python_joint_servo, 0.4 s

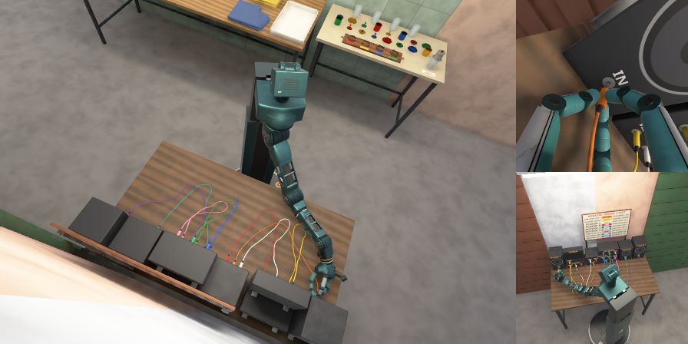R joints -27 39 58 -15 -41 95, 750 191 45, 86 -41 -29, -24 -84 48, 8, tips 0 -12 151, 12 7 151, -10 6 151. Torso joints 534. Base. Camera 807 -231 1374, -46 12 -88, 6 99 11
arm.servo_j([-0.464, 0.687, 1.012, -0.255, -0.713, 1.658])
arm.gripper.move(0.008)
arm.move_thumb(0.000, -0.012, 0.151)
arm.move_index(0.012, 0.007, 0.151)
arm.move_middle(-0.010, 0.006, 0.151)
torso.move(0.534)
base.move(0.000, 0.000, 0.000)

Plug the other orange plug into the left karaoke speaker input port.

arm.servo_j([-0.465, 0.693, 1.009, -0.254, -0.717, 1.659])
arm.gripper.move(0.000)
arm.move_thumb(0.000, 0.002, 0.144)
arm.move_index(-0.007, -0.004, 0.139)
arm.move_middle(0.008, -0.004, 0.139)
